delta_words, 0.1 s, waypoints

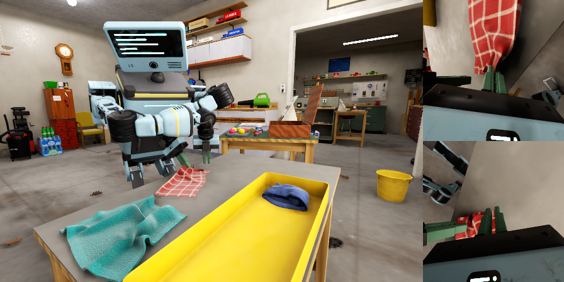R -27 253 888, 0 96 29, 100 0 1, 8. L -115 270 868, 55 79 -27, -71 61 35, 2. Base. Camera 302, 0 18 98, 100 2 0

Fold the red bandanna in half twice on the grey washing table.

R left 5 up 5 near 10 ccw 18 tipright 2 open 7 L left 1 away 1 open 3 B500500500
